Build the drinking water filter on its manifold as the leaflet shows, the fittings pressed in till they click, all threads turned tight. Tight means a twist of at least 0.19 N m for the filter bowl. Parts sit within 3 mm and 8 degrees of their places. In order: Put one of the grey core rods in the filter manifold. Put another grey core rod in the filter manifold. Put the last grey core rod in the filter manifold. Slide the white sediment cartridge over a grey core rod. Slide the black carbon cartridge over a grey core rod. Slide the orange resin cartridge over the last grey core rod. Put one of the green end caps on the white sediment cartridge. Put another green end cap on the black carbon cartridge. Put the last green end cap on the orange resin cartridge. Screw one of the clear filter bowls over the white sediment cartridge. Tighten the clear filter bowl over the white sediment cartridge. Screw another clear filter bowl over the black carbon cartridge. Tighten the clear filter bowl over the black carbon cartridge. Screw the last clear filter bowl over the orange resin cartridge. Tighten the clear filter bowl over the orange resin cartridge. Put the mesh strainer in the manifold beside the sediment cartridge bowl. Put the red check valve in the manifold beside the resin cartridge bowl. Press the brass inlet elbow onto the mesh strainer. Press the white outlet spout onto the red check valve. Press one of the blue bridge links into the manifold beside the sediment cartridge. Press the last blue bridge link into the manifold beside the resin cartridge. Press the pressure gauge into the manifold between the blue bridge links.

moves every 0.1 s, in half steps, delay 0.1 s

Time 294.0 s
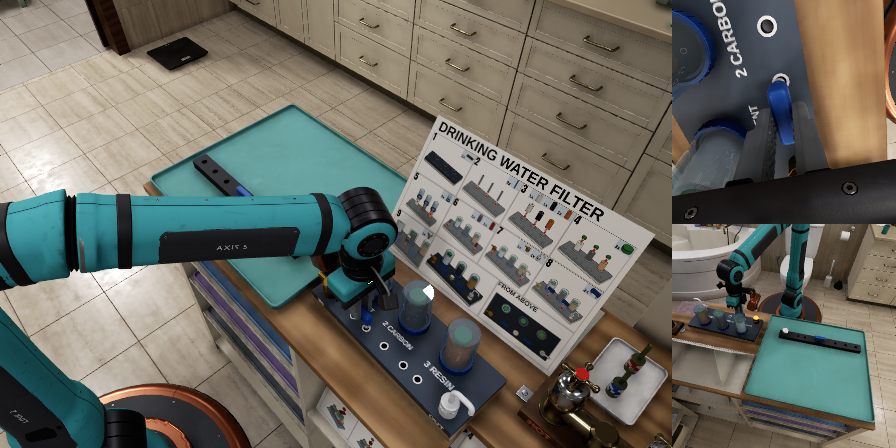C548 R503693370500600500423500437015

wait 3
R496496499
hold
hold
R497498500
R496500502
R496504502
R497508500
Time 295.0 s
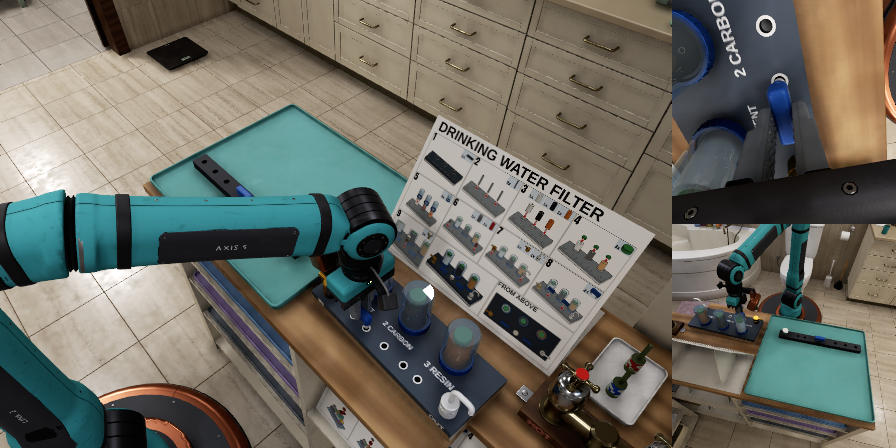C548 R503693370500600500423500437015

R497510500
R498512499
R497512500
R497512500
R497512500
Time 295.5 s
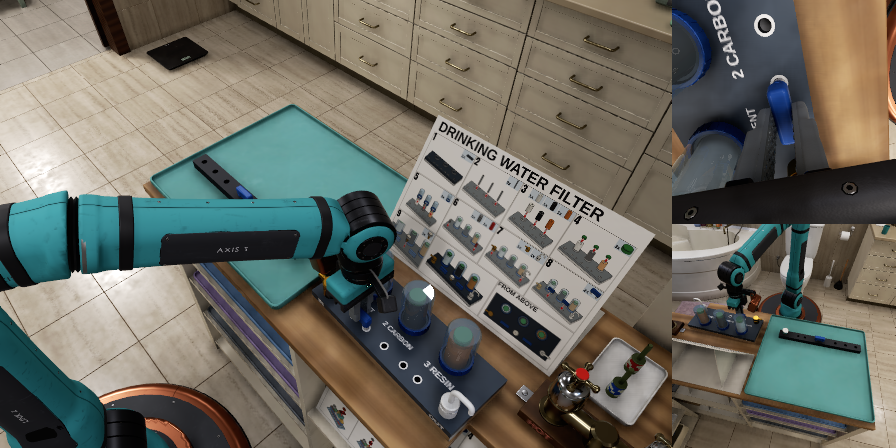C548 R503695371500600500423500437015

R497512500
R496510499
hold
hold
hold
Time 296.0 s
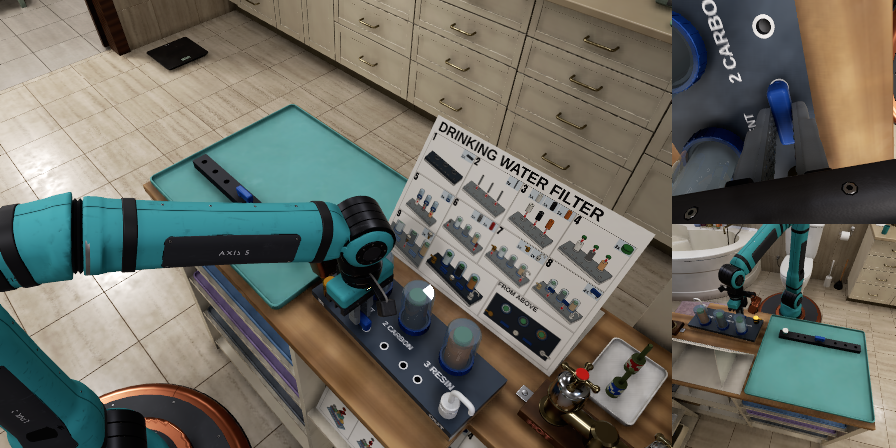C548 R503698371500600500423500437015

R497506500
R497512500
R497516500
R497520500
R497522500
R497518500
R497514500
R497506500
R497500500
R496496499
R496494499
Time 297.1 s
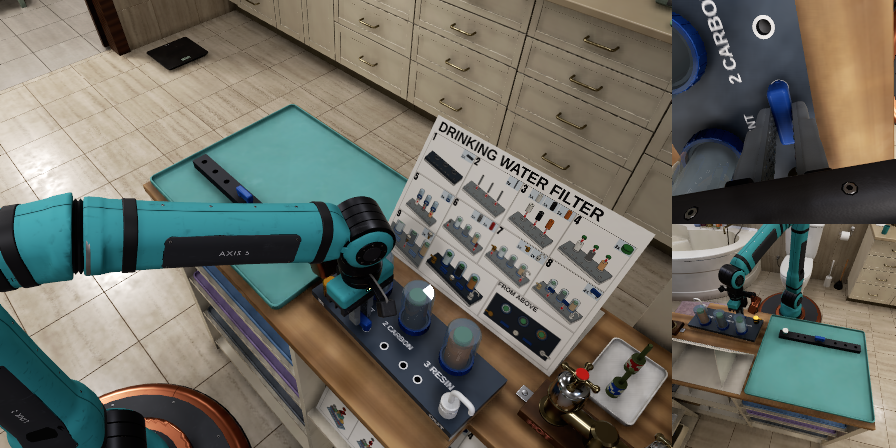C548 R503698370500600500423500437015

hold
hold
hold
R497494500500502500517
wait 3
R497484500
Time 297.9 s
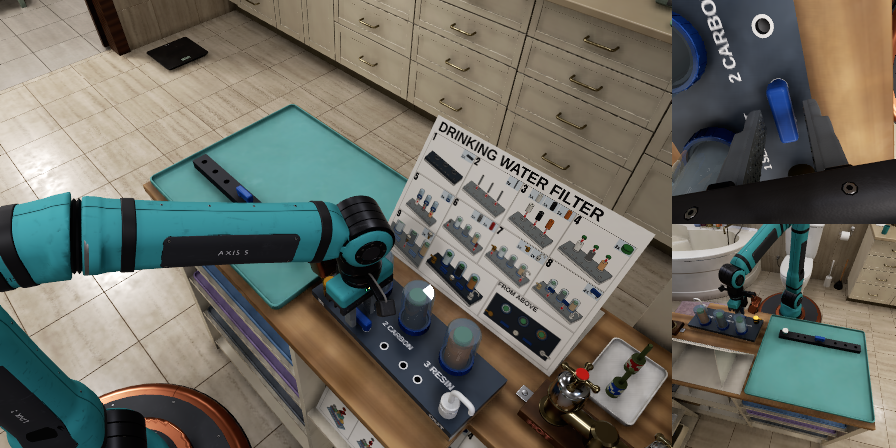C548 R503698371500600500422500437032

R493462502
R479442514500498500500
R455434530
R429440553
R401454574
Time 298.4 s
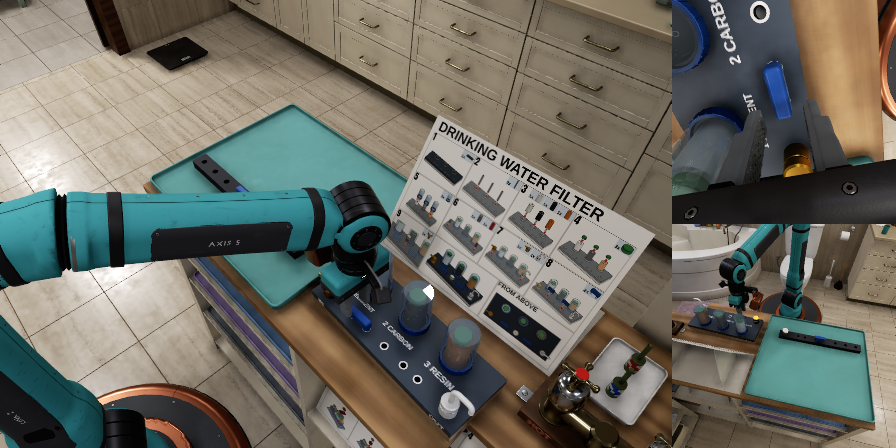C548 R500690373500600500422500437032

R382472587500498500500
R372486597
R371496601
R372500607
R378504612502498501500
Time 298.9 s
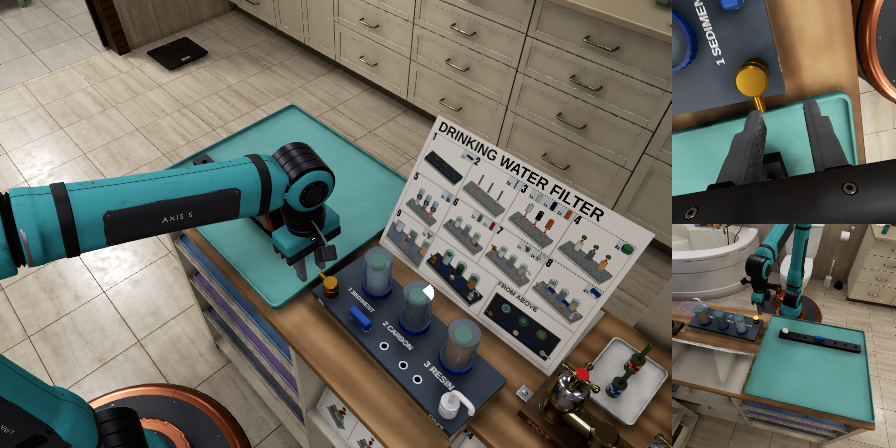C548 R479686389501600499423500436032

R385504620
R392506626
R401506634502498501500
R410506638
R419504646502498501500
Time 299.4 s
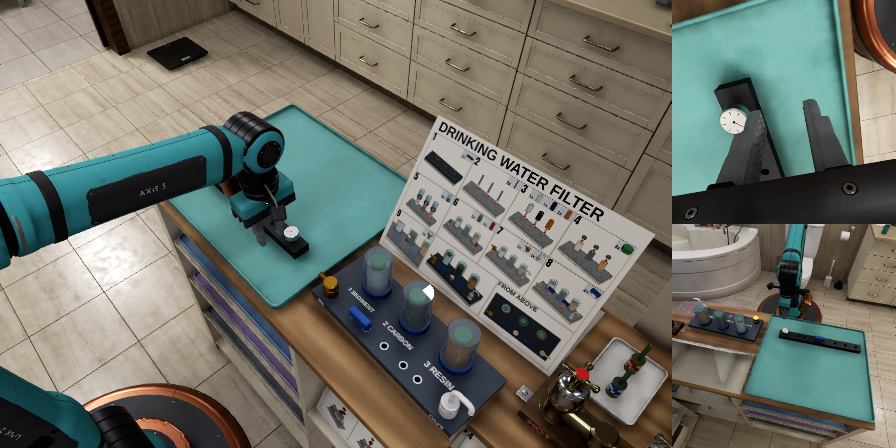C548 R459687412501600499424500435032

R426506649
R433508653502498501500
R437512651
R440520646502496501500
R450528626
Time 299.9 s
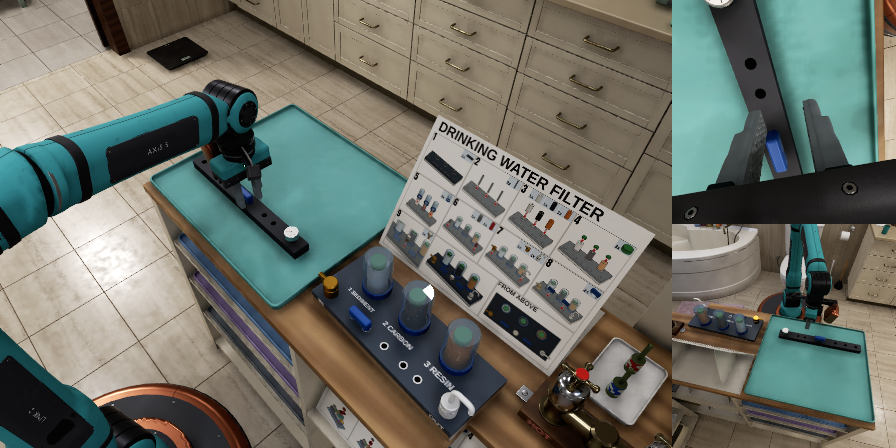C548 R445689440501600499424500435032

R461534596
R476532561
hold
R495510514
hold
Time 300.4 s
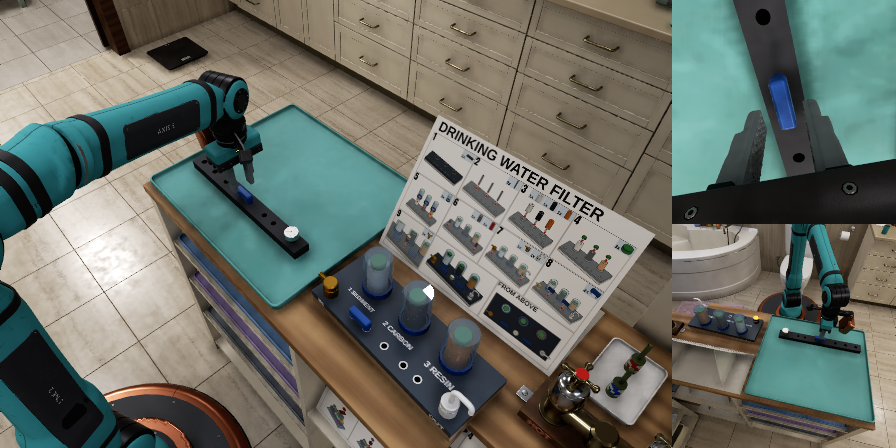C548 R439694455500600499425500434032

hold
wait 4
R501498496
hold
hold
hold
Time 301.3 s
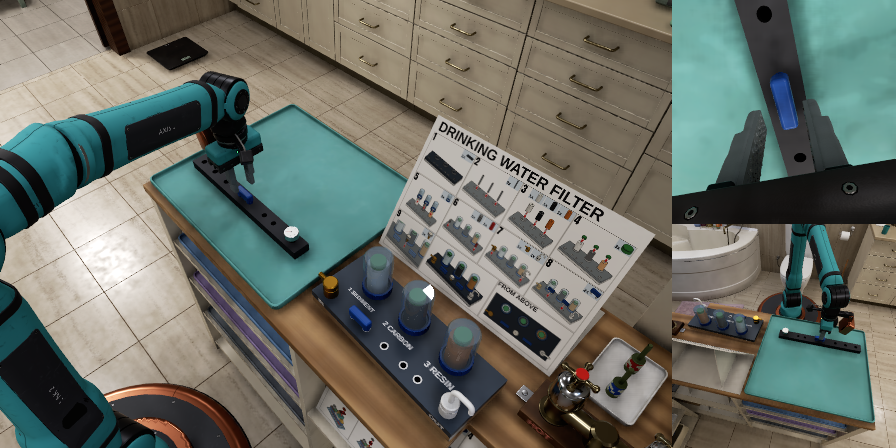C548 R440694455500600500425500434032

hold
R499510499
R499524499
R499532499
R500530497
R500520497
hold
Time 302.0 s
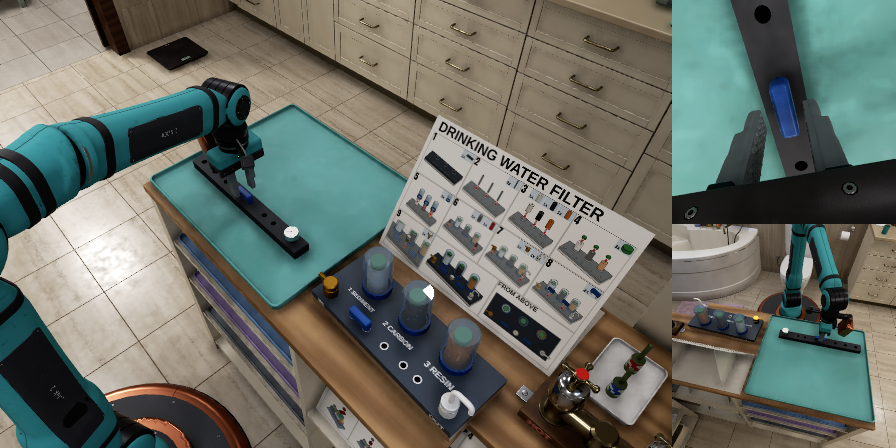C548 R440698455500600500425500434032

hold
hold
hold
R499498499500500500468
hold
